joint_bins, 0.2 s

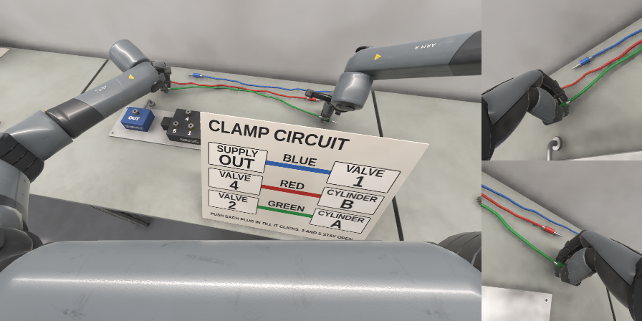R joints 95 72 -118 101 -123 48 -85, 569 -290 30, -2 1 -100, 89 -46 -2, 9, tips 17 36 122, 25 62 124, 6 61 124, -13 41 57. L joints 43 54 -52 85 40 -53 48, 704 283 37, 2 1 -100, -100 -4 -2, 9, tips 17 -36 122, 25 -62 124, 6 -61 124, -14 -43 57. Torso joints 684. Base. Head 0 62. Camera 117 0 560, 47 0 -88, 0 -100 0

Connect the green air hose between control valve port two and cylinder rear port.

134 148 133 138 156 112 106 0 128 128 128 128 128 128 128 128 128 128 128 128 124 138 143 148 147 119 136 0 128 128 128 128 128 128 128 128 128 128 128 128 128 128 128 128 128 128
